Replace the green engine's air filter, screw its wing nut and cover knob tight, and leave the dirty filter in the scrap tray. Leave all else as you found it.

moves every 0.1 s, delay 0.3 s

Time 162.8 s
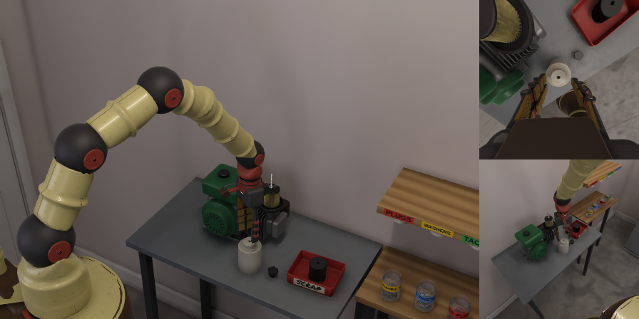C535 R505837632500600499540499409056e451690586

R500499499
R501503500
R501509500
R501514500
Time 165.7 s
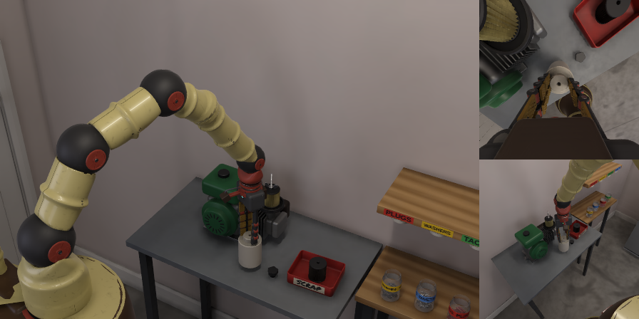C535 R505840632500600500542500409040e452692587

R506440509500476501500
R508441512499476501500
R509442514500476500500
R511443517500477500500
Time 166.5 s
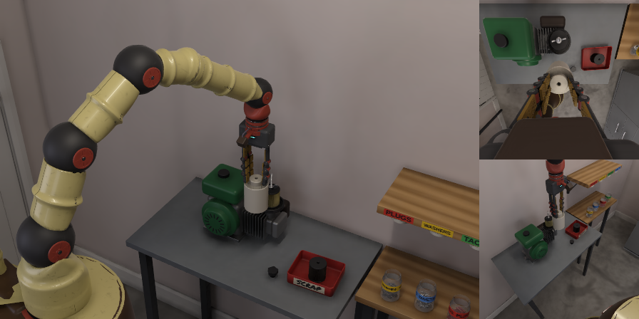C535 R510792641500600500587500451040e441672579

R520473532501482500500
R516493526501488500500
R510509516501494499500
R504514506501497499500
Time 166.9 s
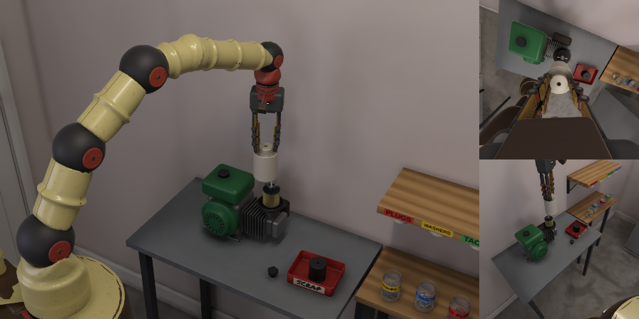C535 R519770654500600499599500486040e443675583

R501508500
hold
R500500498
hold
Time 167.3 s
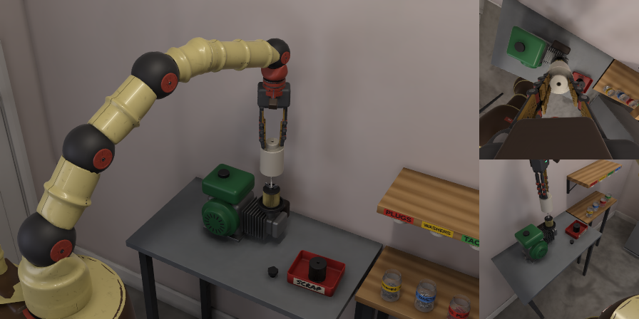C535 R523773661500600500600500496040e447682589

hold
hold
hold
R499504497
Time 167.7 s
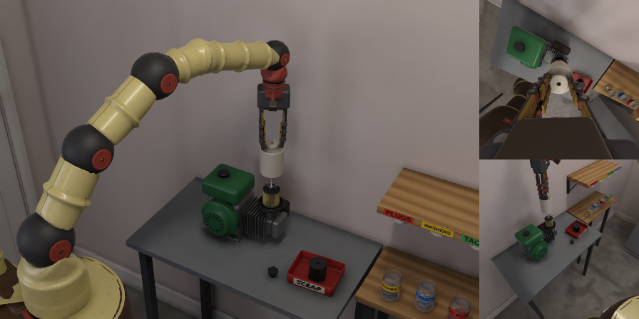C535 R523774661500600500600500496040e448682589

R499512497
R500522498
R500528499
R499531498
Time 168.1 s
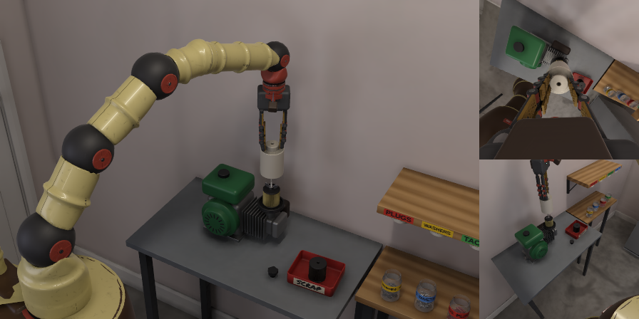C535 R523775661500600500600500496040e448682589

R499530498
R500527498
R499524497
R499520498
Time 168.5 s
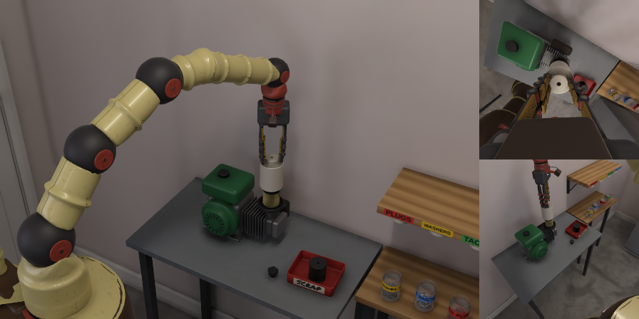C535 R523787661500600500600500496040e450686591

R500516498
R500514498
R500513498
R499511498
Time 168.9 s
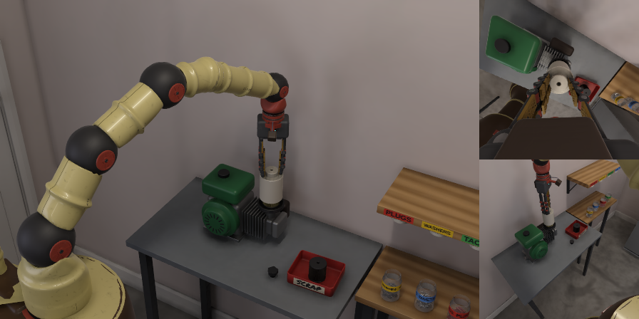C535 R523800661500600500600500496040e451690593

R499508498
hold
Re507505507
hold
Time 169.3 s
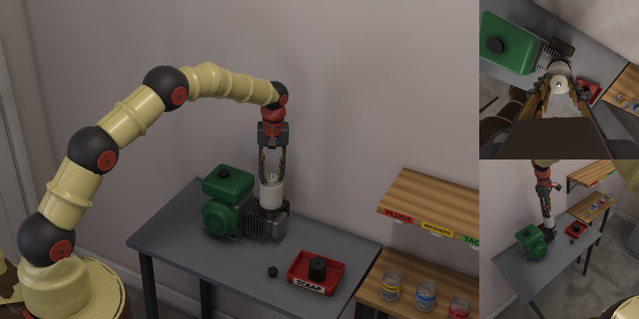C535 R523806661500600500600500496040e452693594

hold
R500502498500500500516
hold
hold
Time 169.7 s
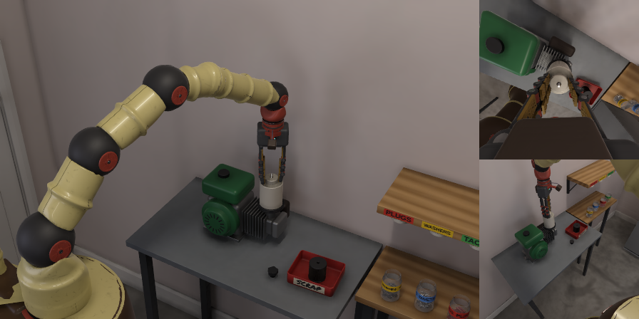C535 R523806661500600500600500496040e453693594

hold
hold
hold
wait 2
R499497498
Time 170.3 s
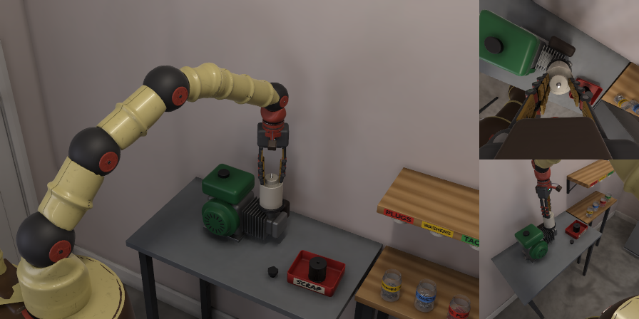C535 R523806661500600500600500496047e453693594

R499491499
R500483498
R500474496
R500470490500499500500
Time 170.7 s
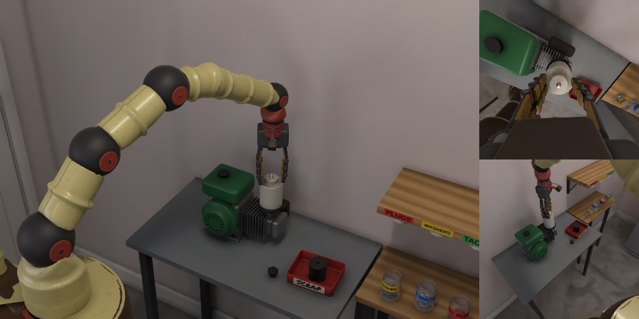C535 R523806661500600500600500496056e453693594

R500483478500495500500
R500503465500490500500
R500524456500485501500
R501535455500482500500
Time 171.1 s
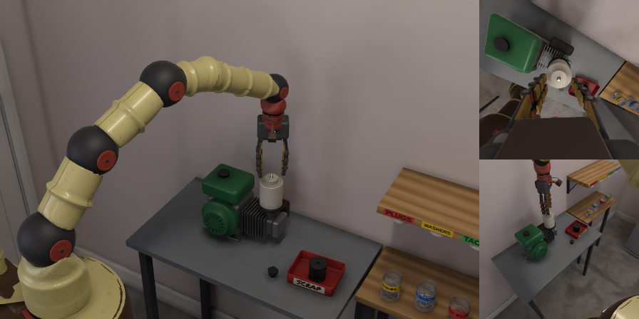C535 R523797659500600500600500496056e451688592

R501543458500481500500
R500546462500481500500
R499550466500480500500
R499552469500480499500
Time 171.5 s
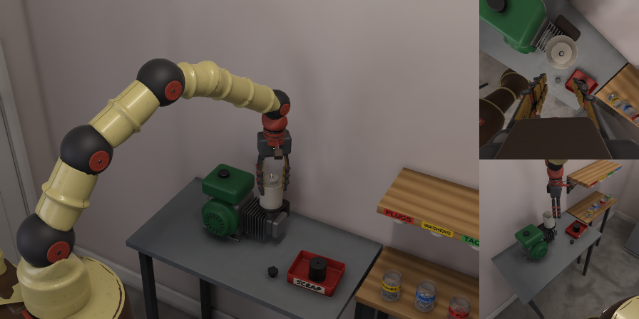C535 R523806643500600500599500517056e452684584

R499554474500481499500
R499555479500481500500
R499553485500483500500
R500546491500487499500
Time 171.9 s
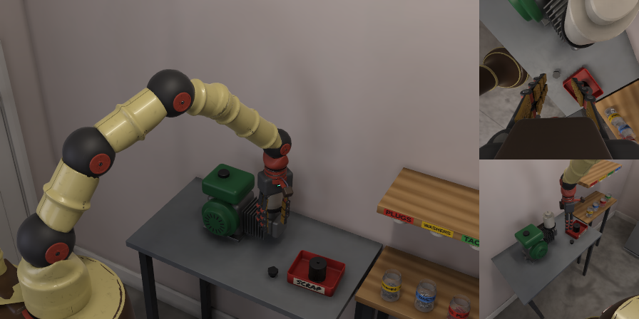C535 R523828628500600500589500545056e458690581

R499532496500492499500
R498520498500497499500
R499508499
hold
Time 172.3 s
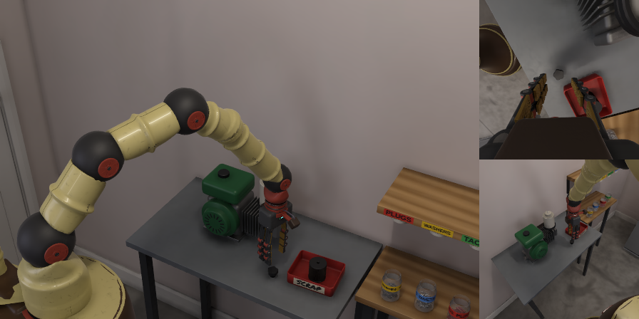C535 R523849622499600500577501564056e465703583

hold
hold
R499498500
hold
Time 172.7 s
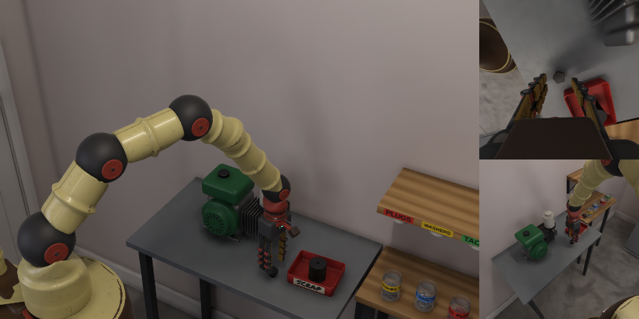C535 R523857621500600500573500568056e466707584

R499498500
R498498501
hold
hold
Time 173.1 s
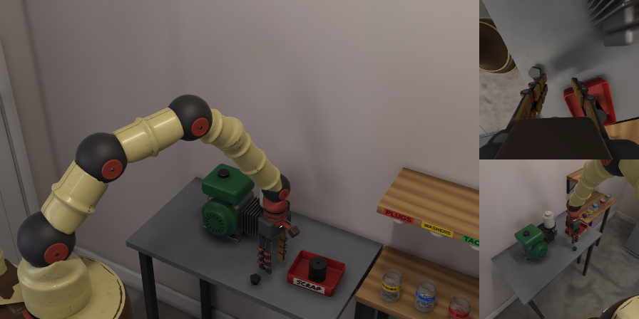C535 R523857621500600500574500568056e466707584

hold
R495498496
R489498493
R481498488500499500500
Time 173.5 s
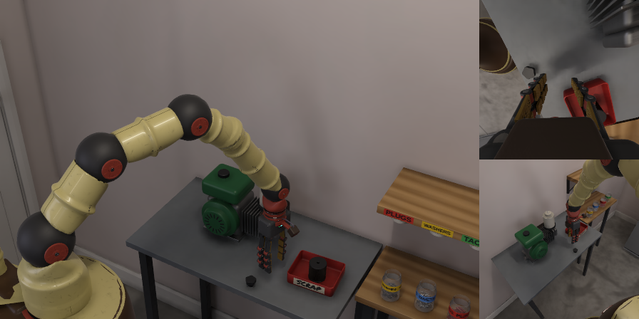C535 R523857621500600500574500568056e466707584

R474498485
R470499482
R471498483
R478498487500499500500
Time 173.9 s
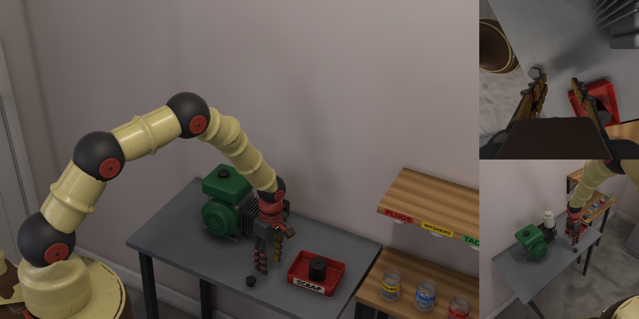C535 R519856619500600500573500568056e464704583

R487498492
R494499496
hold
hold
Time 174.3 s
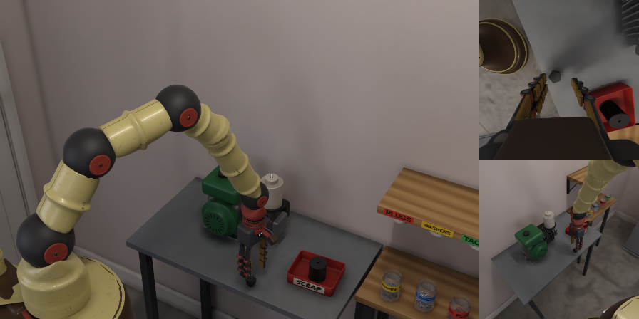C535 R508856613500600500573500568056e460698581

hold
hold
hold
hold
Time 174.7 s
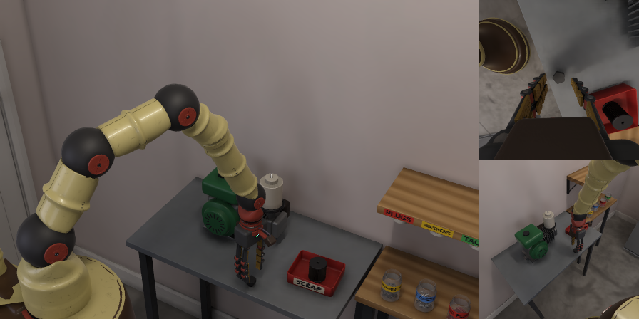C535 R506857611500600500572500569056e460698581

R500499498
hold
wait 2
R498504501500500500492
R498510501
